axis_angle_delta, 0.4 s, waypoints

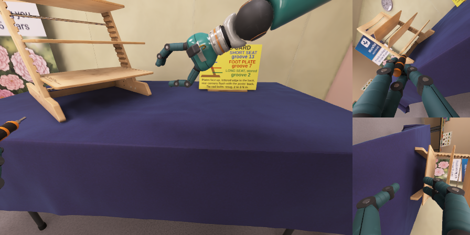R 495 -367 203, 82 30 -50, 47 17 87, 49, tips 0 -34 145, 12 32 147, -12 33 146. L 455 -3 130, 86 -50 0, -32 -55 -77, 0, tips 0 -9 148, 12 -37 158, -12 -12 156. Base. Head -46 26. Camera 168 -66 270, 63 -65 -44, -72 -70 0

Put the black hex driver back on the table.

right position: 1.0 7.5 4.0; rotation: 0.05 0.05 1.00 8.7; gripper: 5.0; thumb: 0.0 0.0 0.0; index: 0.0 0.0 0.0; middle: 0.0 0.0 0.0
left position: 1.9 -1.7 1.8; rotation: -0.47 0.02 -0.88 3.1; thumb: 0.0 -3.7 -3.4; index: 0.0 6.4 -1.8; middle: 0.0 0.0 0.0
base: 0.0 0.0 0.0
